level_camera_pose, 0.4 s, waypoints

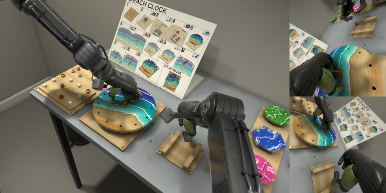R 140 493 390, 0 100 0, -13 0 99, 10, tips 17 29 106, 17 65 107, 6 43 74, -10 40 66, -22 39 60. L -38 532 531, -1 100 0, -98 -1 -22, 15, tips 18 -26 107, 17 -68 108, 6 -44 74, -10 -40 66, -22 -40 59. Base. Camera 571, 4 68 73, 100 -6 0
R535623348500600500487500599010t500500500i500500500m500500500r500500500l500500500 L491633383499600500402499478015t500500500i500500500m500500500r500500500l500500500 B500500500

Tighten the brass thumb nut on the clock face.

Rt500499500m500499500r500500499 L490633383500600500436500423009t500495500i501505500r500500499
